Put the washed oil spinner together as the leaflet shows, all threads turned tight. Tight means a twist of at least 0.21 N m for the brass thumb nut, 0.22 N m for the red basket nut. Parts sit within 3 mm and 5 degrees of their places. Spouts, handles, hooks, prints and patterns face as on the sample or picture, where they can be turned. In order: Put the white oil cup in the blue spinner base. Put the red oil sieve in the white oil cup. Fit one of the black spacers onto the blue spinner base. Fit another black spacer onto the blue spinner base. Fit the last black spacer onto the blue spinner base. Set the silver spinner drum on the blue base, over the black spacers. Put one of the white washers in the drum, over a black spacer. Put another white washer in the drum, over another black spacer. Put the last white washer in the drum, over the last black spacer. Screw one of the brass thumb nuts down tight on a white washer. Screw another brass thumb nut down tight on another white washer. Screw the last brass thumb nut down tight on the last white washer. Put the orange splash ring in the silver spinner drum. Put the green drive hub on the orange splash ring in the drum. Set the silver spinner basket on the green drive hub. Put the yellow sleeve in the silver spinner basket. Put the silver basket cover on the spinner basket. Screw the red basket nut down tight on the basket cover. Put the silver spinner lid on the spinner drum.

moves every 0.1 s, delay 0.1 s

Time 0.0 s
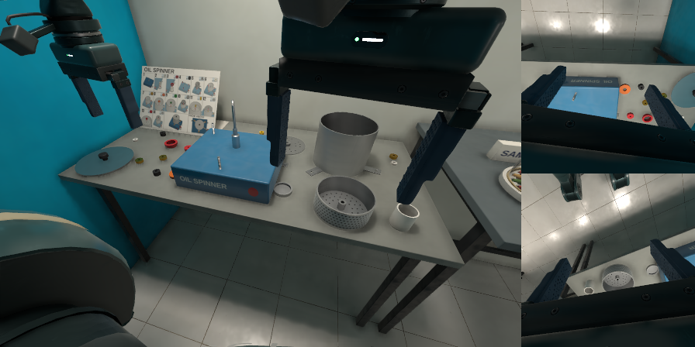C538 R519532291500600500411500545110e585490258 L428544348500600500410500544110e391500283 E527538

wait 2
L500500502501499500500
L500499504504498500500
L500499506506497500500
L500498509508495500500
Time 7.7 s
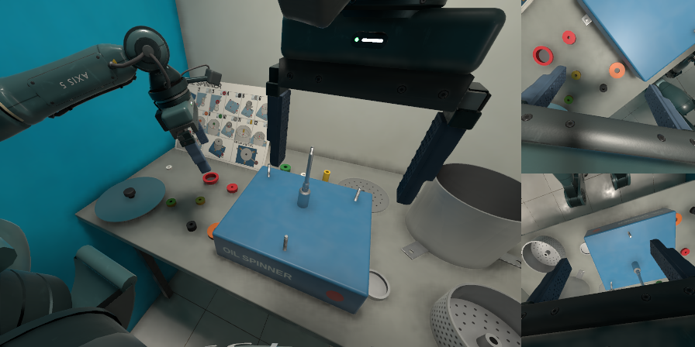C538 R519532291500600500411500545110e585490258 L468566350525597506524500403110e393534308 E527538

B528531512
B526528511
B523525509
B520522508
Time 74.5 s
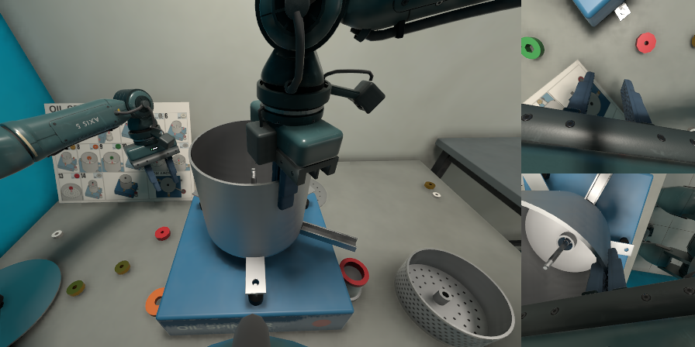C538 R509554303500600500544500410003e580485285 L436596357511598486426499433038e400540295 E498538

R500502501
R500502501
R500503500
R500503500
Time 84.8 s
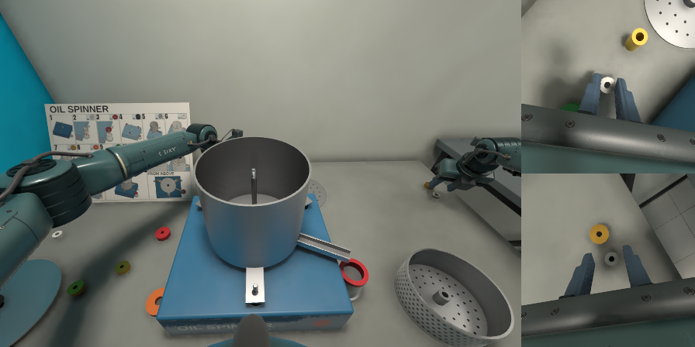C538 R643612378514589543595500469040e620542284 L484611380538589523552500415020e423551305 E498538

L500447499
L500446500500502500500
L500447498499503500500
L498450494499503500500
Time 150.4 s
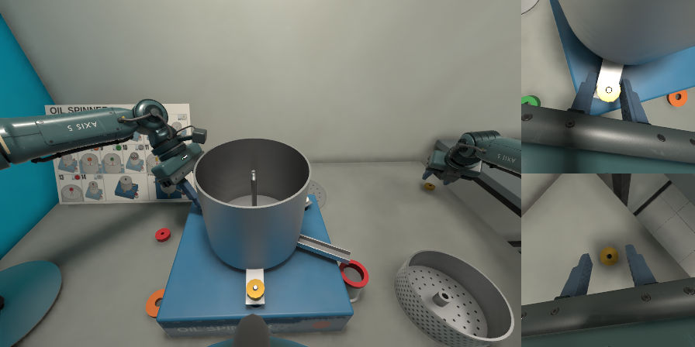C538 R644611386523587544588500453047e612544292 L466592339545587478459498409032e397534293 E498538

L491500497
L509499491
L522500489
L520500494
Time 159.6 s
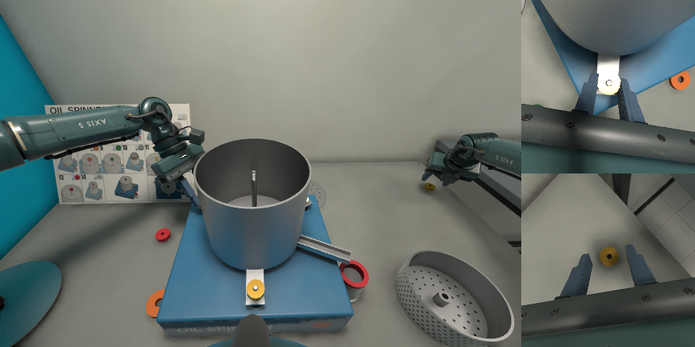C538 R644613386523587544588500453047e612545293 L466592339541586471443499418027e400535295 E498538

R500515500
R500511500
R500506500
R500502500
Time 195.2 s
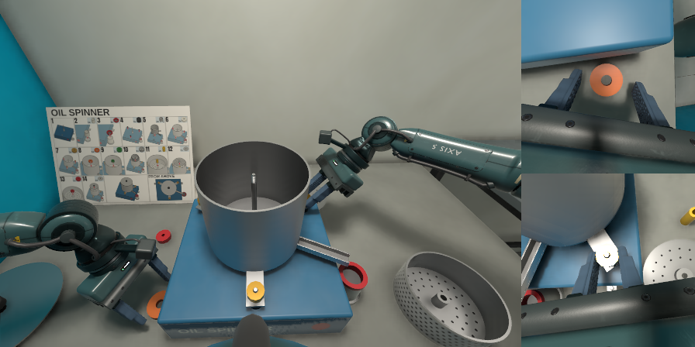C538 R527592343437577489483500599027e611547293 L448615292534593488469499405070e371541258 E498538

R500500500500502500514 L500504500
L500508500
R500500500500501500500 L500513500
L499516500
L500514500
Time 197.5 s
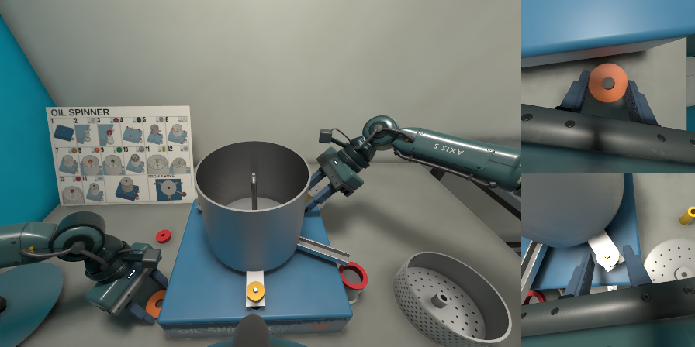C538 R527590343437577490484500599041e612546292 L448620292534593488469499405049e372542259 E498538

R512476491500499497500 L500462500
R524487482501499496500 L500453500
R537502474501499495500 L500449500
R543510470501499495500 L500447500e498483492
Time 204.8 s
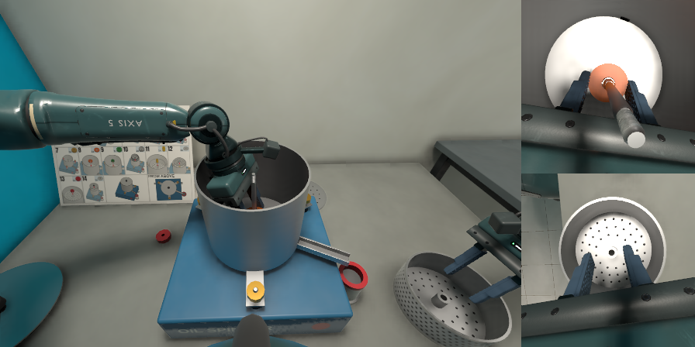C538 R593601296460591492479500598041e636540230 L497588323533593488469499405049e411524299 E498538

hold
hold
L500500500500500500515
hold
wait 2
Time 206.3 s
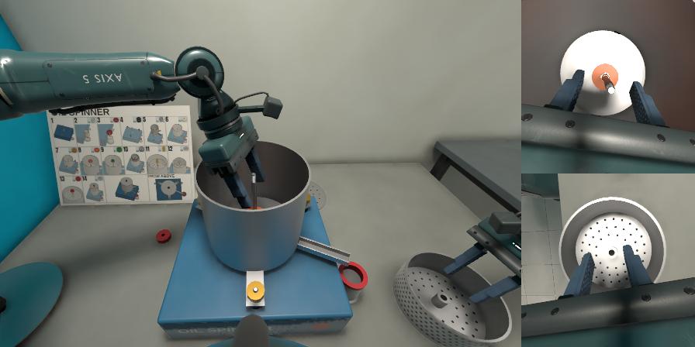C538 R593601296460591492479500598041e636540230 L497567323533594488469499405064e411516296 E498538

L496450509500484500500e502474488
L491461521500476500500
L484478535499473500500
L477495546500474500500
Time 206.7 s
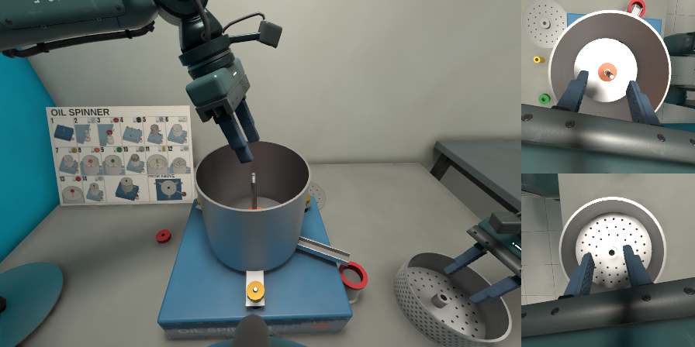C538 R593601296460591492479500598041e635540230 L495546327535594496491499400054e411505292 E498538

L474506551500475500500
L473507552500475500500
L473507552500475500500e505502504
L473507552501476500500e508502505
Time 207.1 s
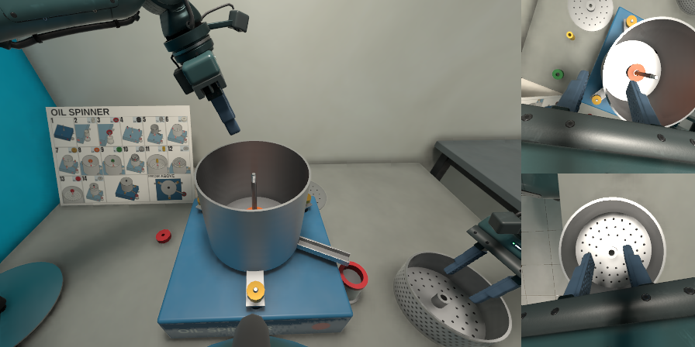C538 R593601296460591492479500598041e636540230 L485546347534594509529499404054e411506292 E498538

L473508551501476500500e511504507
L474510550501475500500
L477517545501474500500
L480526538501473500500
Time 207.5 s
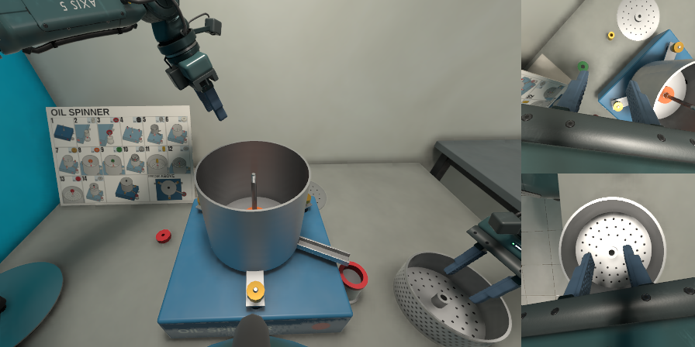C538 R593601296460591492479500598041e636540230 L473549369528594520561499421054e416507295 E498538

L485536527500474500500
L491540516500476501500
L496542507501479501500
L498542503501481500500
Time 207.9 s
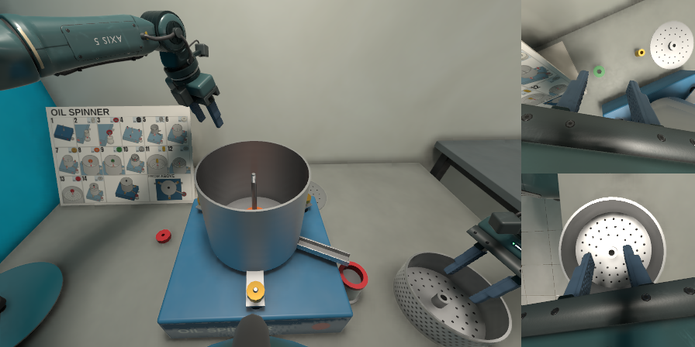C538 R593601296460591492479500598041e636540230 L466565381517594530588500452054e419513299 E498538

L498543501500482500500
L498542501500482500500
L499542500500481500500e509507505
L499543500500481500500
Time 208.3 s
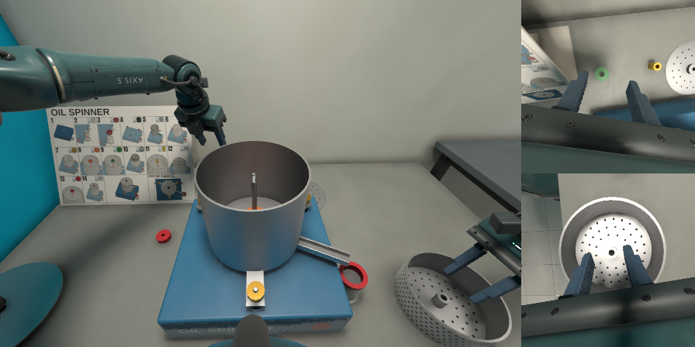C538 R593601296460591492479500598041e635540230 L465583381508594534597500477054e421517301 E498538

L499542500501482500500
L498543500500482500500e508520507
L498542500500482500500e508527509
L498541500500482500500e508529508
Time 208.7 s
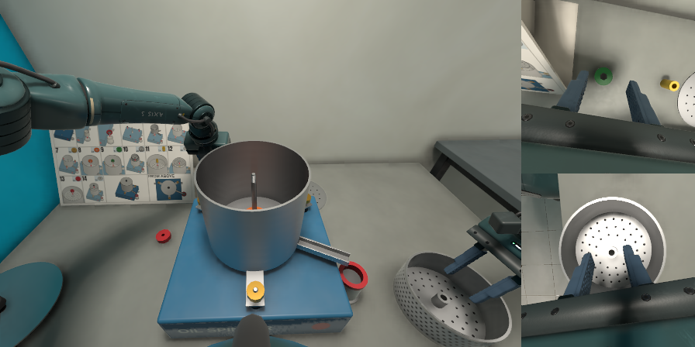C538 R593601296460591492479500598041e635540230 L464599381499594535600501500054e425521304 E498538

L499534500500485500500e510522506
L499523500500489500500e508514503
L500512499500494500500
L499505499
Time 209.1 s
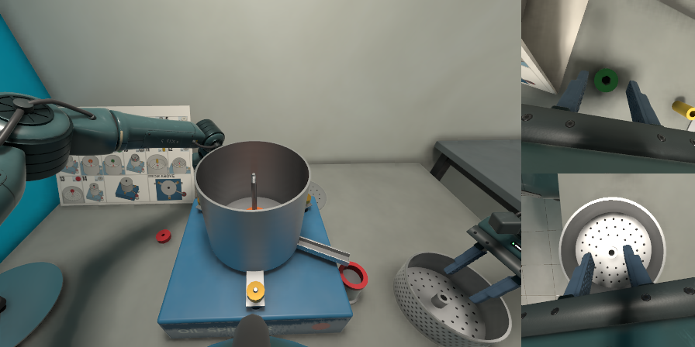C538 R593601296460591492479500598041e636540230 L464613381491594534598501522054e428531306 E498538

hold
hold
L500504500
L500509500
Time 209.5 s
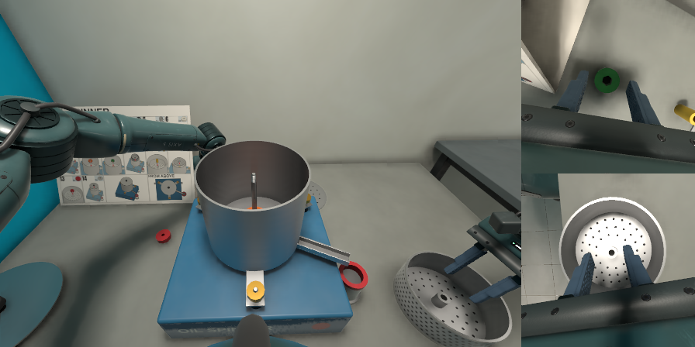C538 R593601296460591492479500598041e636540230 L464614381491594534597501524054e429532307 E498538

L500515500e500512501
L501517501501499500500e499515500
L500516500e500514501
L501511500
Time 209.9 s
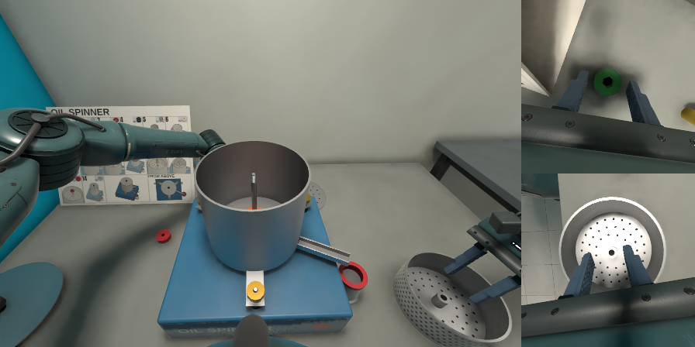C538 R593601296460591492479500598041e636540230 L464621381490593534597501525054e429538307 E498538

hold
L500502500
hold
L500500500500500500473
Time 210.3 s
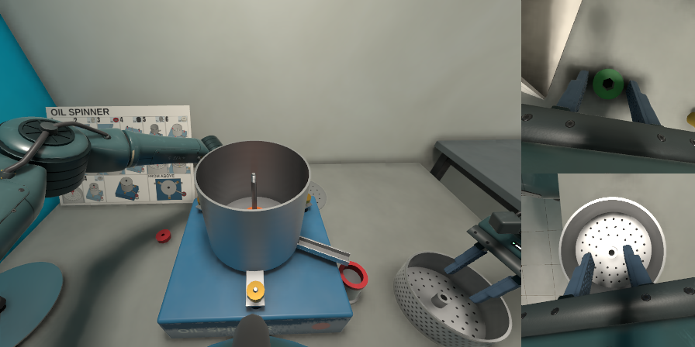C538 R593601296460591492479500598041e636540230 L464623381490593535597501525054e429539307 E498538

hold
hold
hold
hold
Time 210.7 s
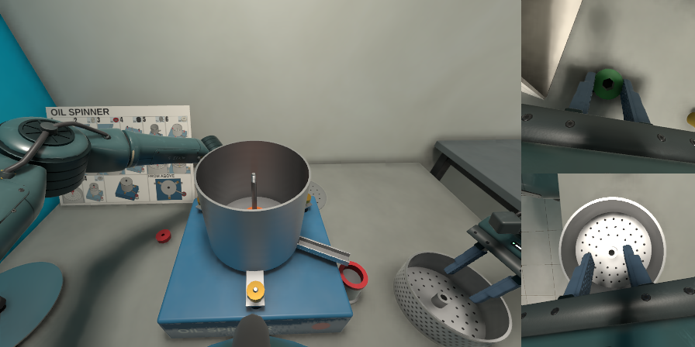C538 R593601296460591492479500598041e636540230 L464623381490593535597501525036e429538307 E498538

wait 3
L500494500
L500485500500501500500
L500470500
L500458500500501500500
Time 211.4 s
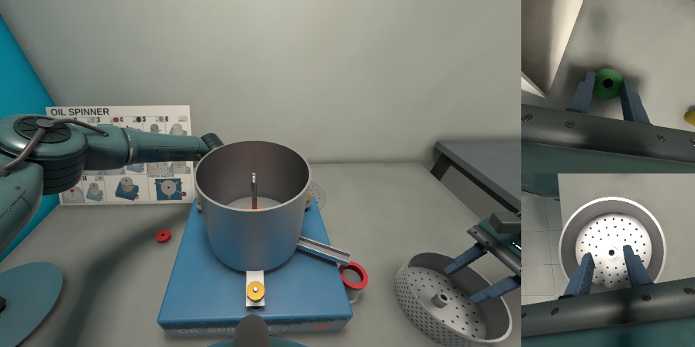C538 R593601296460591492479500598041e636540230 L464620381491593535597501524035e429537307 E498538

L500449500500502500500
L500446499499502500500
L500444500499502500500
L500444500500502500500
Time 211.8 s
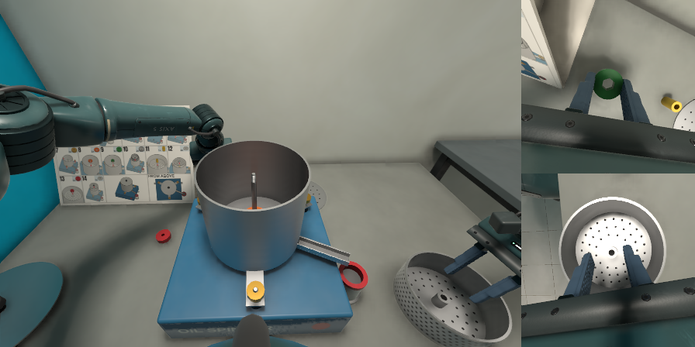C538 R593601296460591492479500598041e636540230 L464597381492593535598501521035e424523304 E498538

L500444500500502500500
L500444499500502500500
L501445497500502500500
L503446493500502500500
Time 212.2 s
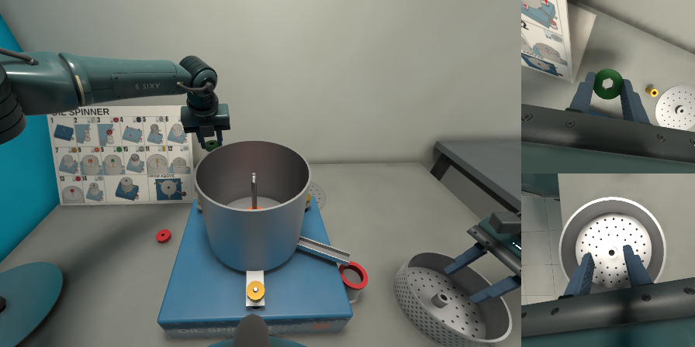C538 R593601296460591491479500598041e636540230 L464576381493593535598501519035e424516302 E498538

L508451484500503500500e500473488
L514457473500503500500
L519469462500502500500
L522480455499502500500
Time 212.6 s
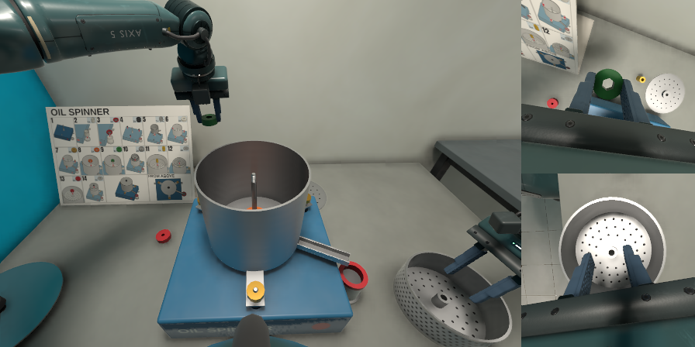C538 R593601296460591492479500598041e635540230 L468553373494593536599501515035e422503295 E498538

L523488451499502500500
L524492450499502500500
L525494449500502500500
L525494450500502500500
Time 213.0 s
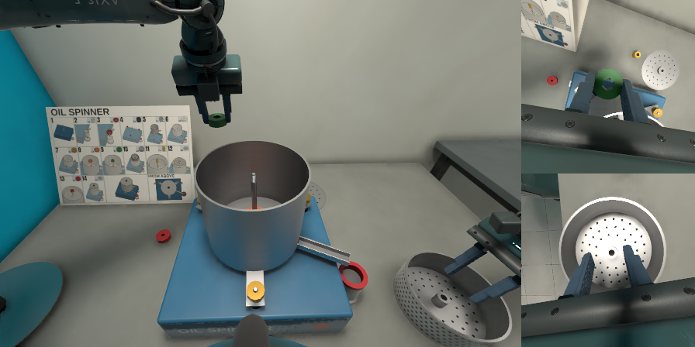C538 R593601296460591491479500598041e636540230 L478548352495593536599501512035e419495289 E498538

L524493450499502500500
L524494450499503500500e506483488
L525494450e509482487
L524497452499502500500e511485489
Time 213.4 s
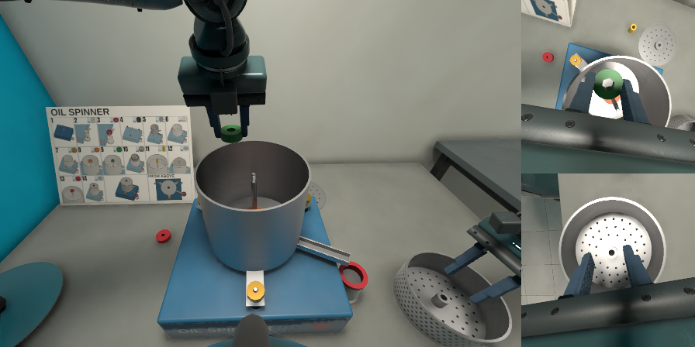C538 R593601296460591491479500598041e636540230 L487546334496593536600501509035e420490285 E498538

L519510461499502500500
L514523472499503500500
L508525485
L503519495
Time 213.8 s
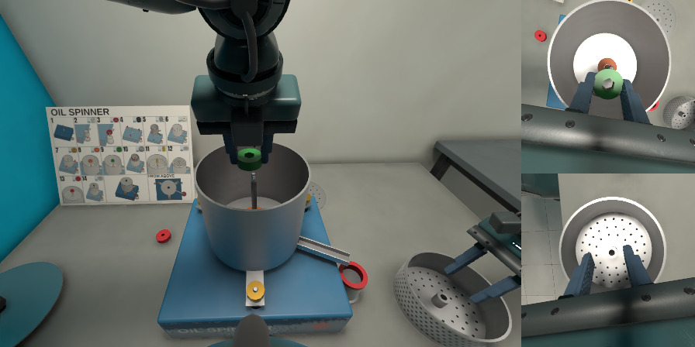C538 R593601296460591491479500598041e635540230 L496549317497593536600502505035e425486283 E498538

L500510500
hold
hold
hold
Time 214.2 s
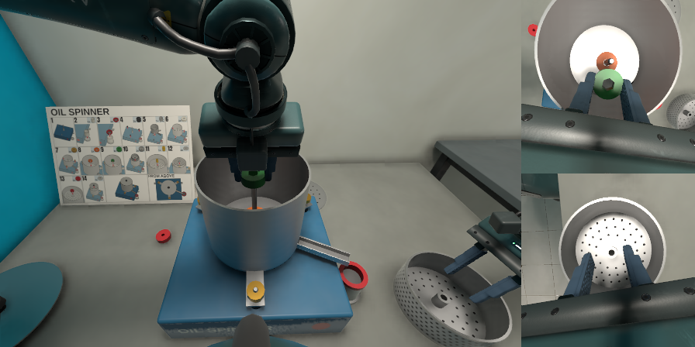C538 R593601296460591492479500598041e636540230 L496554316497593536600501505035e426487284 E498538

L500500504
L500501508
L500501513
L500501517501501500500
L499502515
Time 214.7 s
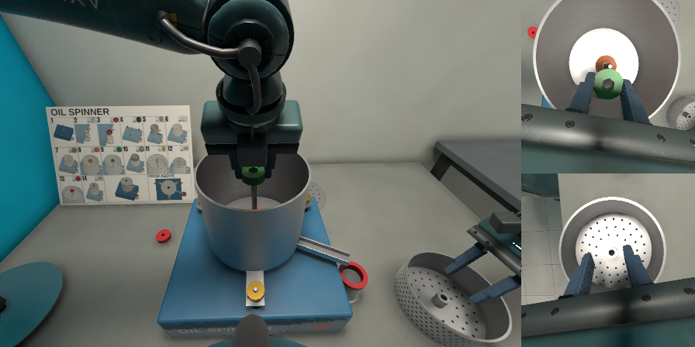C538 R593601296460591492479500598041e636540230 L496554320497593535600501505035e426489286 E498538

L499502511
L500503506
L501505502
L500508500
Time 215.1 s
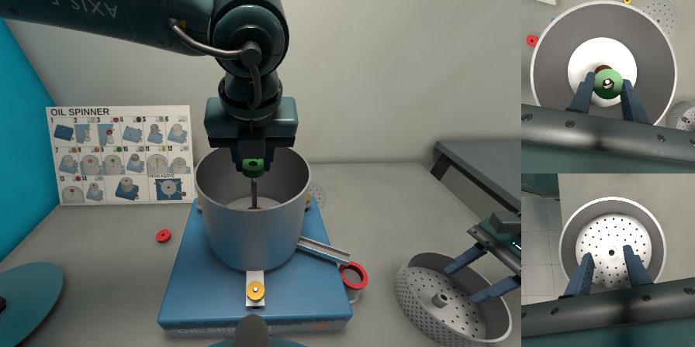C538 R593601296460591492479500598041e636540230 L496555324497593536600501504035e426490287 E498538

L500511500
L500514500
L500517500
L500521500
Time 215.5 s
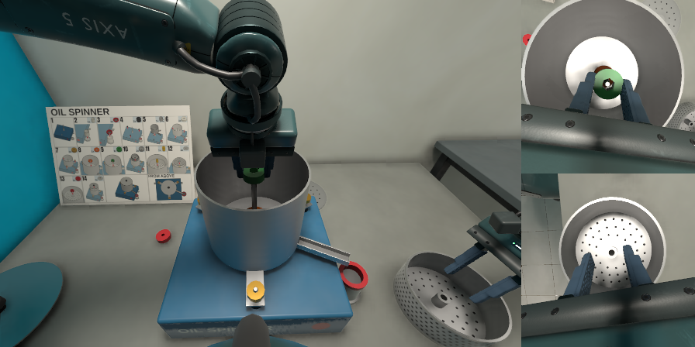C538 R593601296460591492479500598041e636540230 L496561324497593536600501504035e426492288 E498538

L500525500e504505506
L500528500e505506507
L500528500e505508508
L500524500e504508507
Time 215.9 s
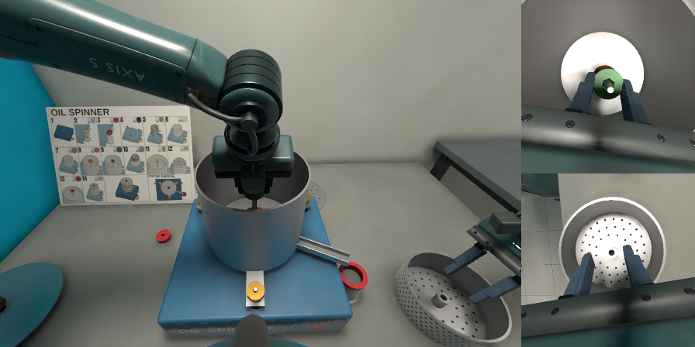C538 R593601296460591492479500598041e636540230 L496570324497593536600501504035e428494291 E498538

L500519499
L500512500
L500507500
hold
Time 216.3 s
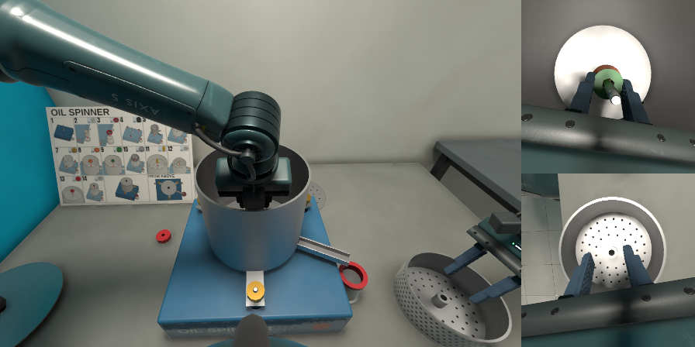C538 R593601296460591492479500598041e635540230 L496579324497593536600501504035e430497293 E498538

hold
L500500500
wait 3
L500501499
L500503499
L500505500
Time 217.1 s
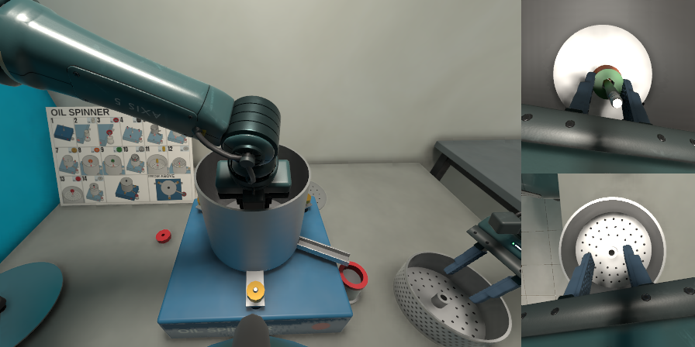C538 R593601296460591492479500598041e636540230 L496579324497593536600501504035e430497293 E498538

L500505500
L500505500
L500505500
L500506500
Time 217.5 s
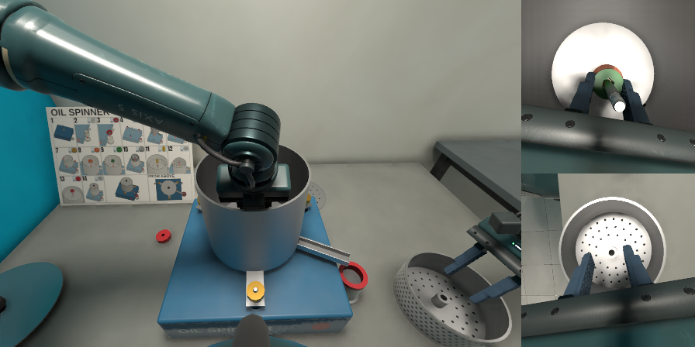C538 R593601296460591492479500598041e636540230 L496581323497593536600501504035e430498294 E498538

L500506500
L500505500
L500505500
L500505500
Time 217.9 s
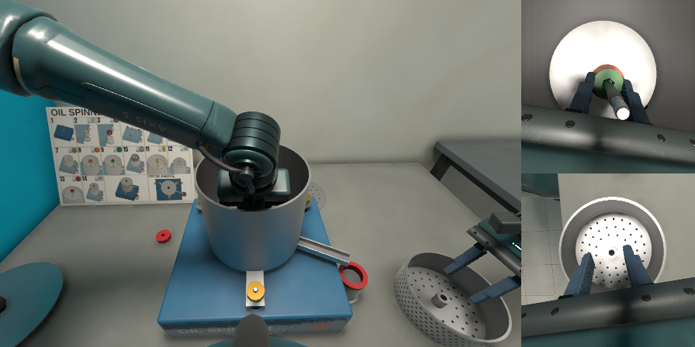C538 R593601296460591492479500598041e636540230 L496584323497593536600501504035e431499295 E498538

L500506500
L500505500
L500500500
hold
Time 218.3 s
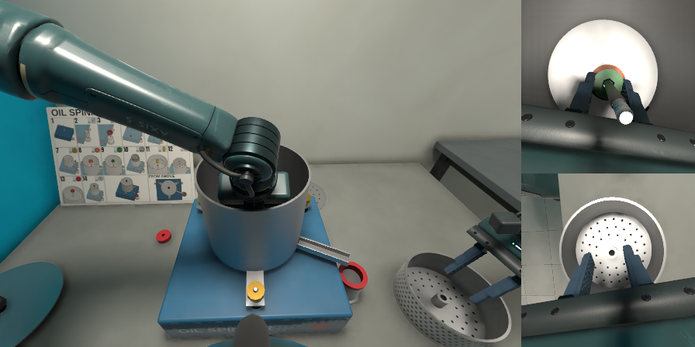C538 R593601296460591492479500598041e636540230 L496585324497593537600501504035e431500296 E498538

hold
hold
hold
hold
R500505500 L500500500500500500513
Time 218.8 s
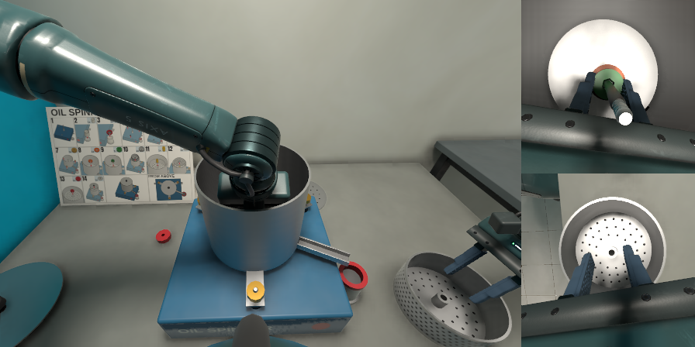C538 R593601296460591492479500598041e636540230 L496585323497593536600501504035e431500295 E498538

R499511500
R499516501
R499518501
R499518501
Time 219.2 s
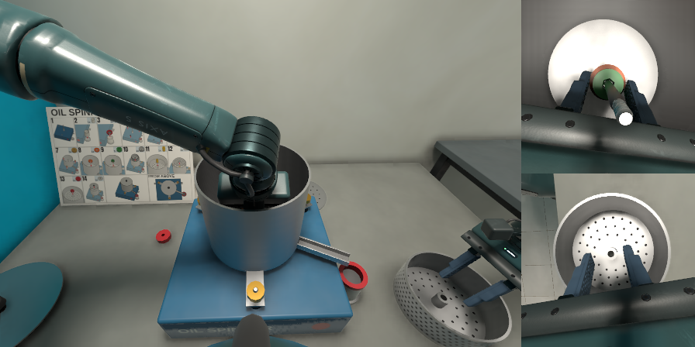C538 R593607297460591491479500598041e636540232 L496585323497593536600501504048e431500295 E498538

R500517500
R500517500
R500516500
R500514500
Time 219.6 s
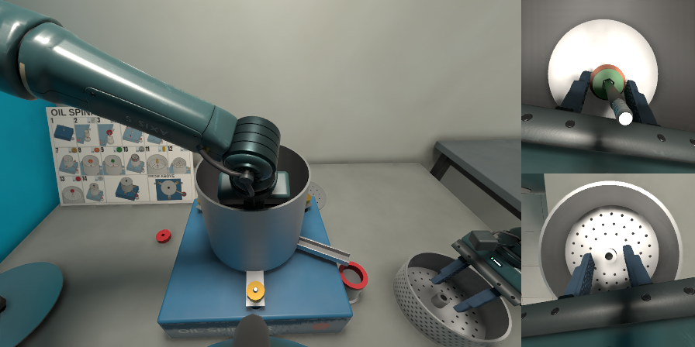C538 R593614297460591491479500598041e636540233 L496585323497593536600501504048e431500295 E498538

R501511500
R500506500
R500502499
hold
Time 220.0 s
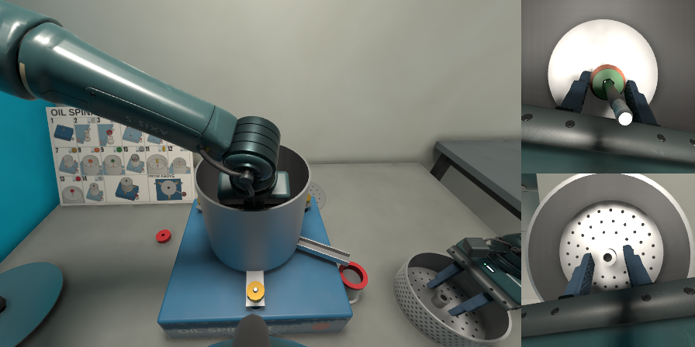C538 R593617297460591491479500598041e636540235 L496585323497593536600501504048e431500295 E498538

R500500500500500500469
hold
hold
hold
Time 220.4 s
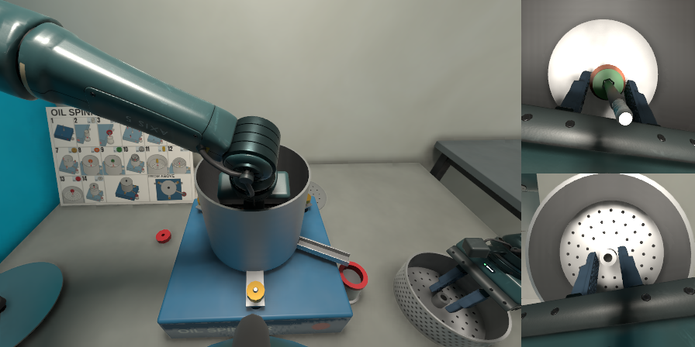C538 R593617296460591491479500598023e636540235 L496585323497593536600501504048e431500295 E498538

hold
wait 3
R500494500 L500494500
R500485500 L500485500
R500470500 L500471500
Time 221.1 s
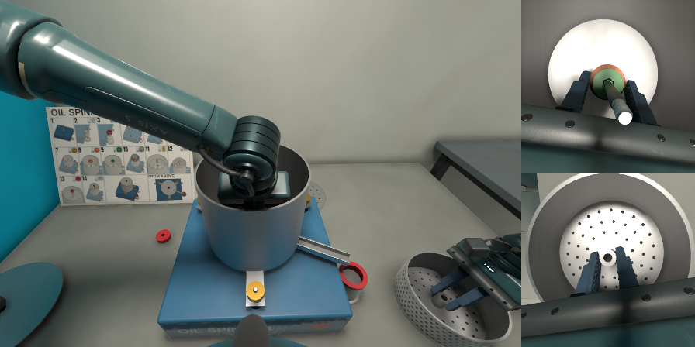C538 R593616296460591491479500598021e636540234 L496583323497593536600501504048e430498294 E498538

R500456500 L499460500
R500448500 L499451500
R499445500 L500447500
R499444501e500503498 L501445500500503500500
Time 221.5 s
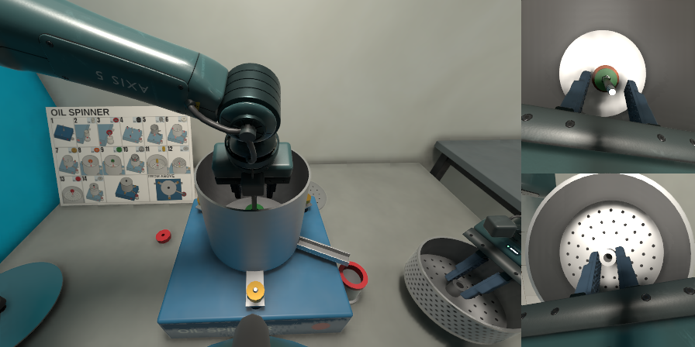C538 R593598296460591492479500598021e635539229 L496566324497593536600501504048e426492289 E498538

R497444501 L501447503501507500492
R491445503 L502459517503512499500e492495493
R483448505 L503475534504515499500e496504503
R474453508 L503493547504515500500e500513512
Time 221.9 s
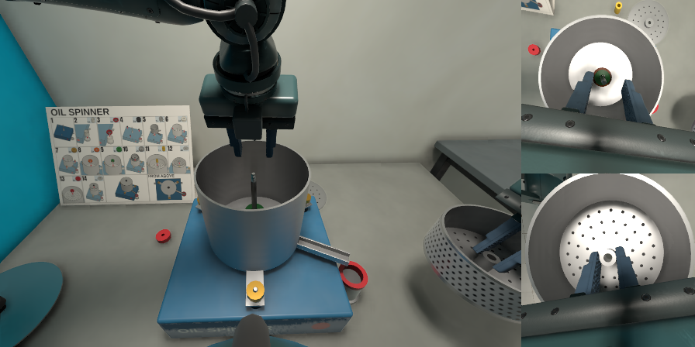C538 R591577297460591492479500598021e636540231 L497547327502592538600501494040e424489286 E498538

R466458511 L504504553503513500500
R459466513 L504509555503513499500
R454472514 L505511556504513499500
R451476514 L504511555504513499500
